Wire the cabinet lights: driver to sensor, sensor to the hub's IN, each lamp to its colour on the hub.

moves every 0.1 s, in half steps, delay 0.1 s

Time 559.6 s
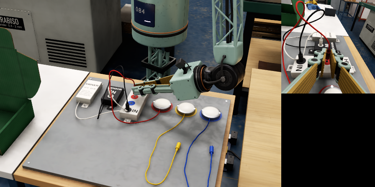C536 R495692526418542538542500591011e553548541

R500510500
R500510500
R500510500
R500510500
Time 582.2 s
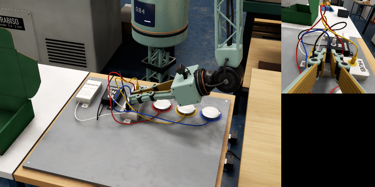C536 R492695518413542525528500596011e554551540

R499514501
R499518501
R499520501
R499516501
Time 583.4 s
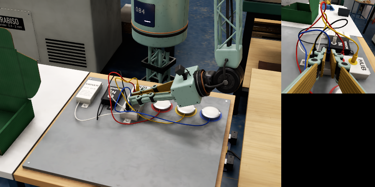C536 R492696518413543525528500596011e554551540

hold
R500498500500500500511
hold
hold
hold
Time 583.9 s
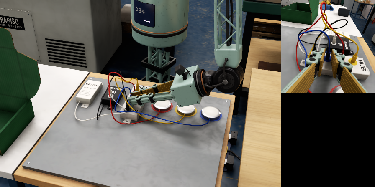C536 R492696518413543525528500596023e554551540

R503500500
R507496498
R515490495
R526480491
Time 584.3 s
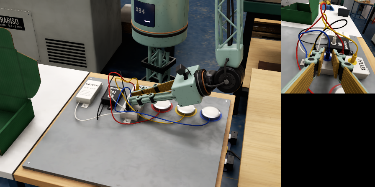C536 R493695517413543525528500596023e554551540

R538466488
R546452488
R550444486
R550436483
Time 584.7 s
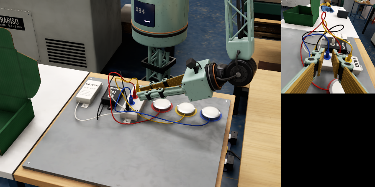C536 R502687515413543525528500596023e559546543

R549436485
R542440486
R532452491
R521468495
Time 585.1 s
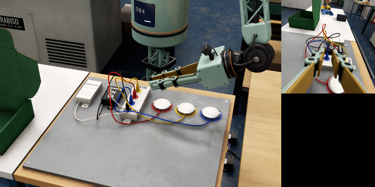C536 R512674512413543525528500596023e564537548

R510482495
hold
R500500500
hold
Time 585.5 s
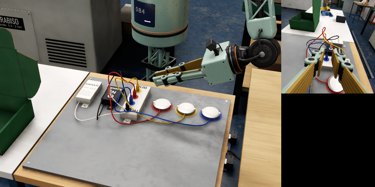C536 R514670511413543525528500596023e565534550

hold
hold
hold
hold
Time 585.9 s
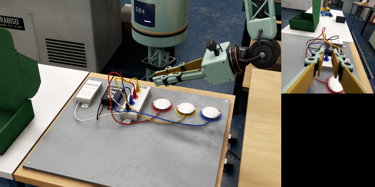C536 R514670511413543525528500596023e565535550

hold
hold
hold
hold
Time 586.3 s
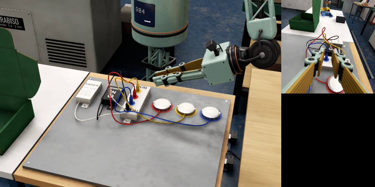C536 R514670511413543525528500596023e565535550

done
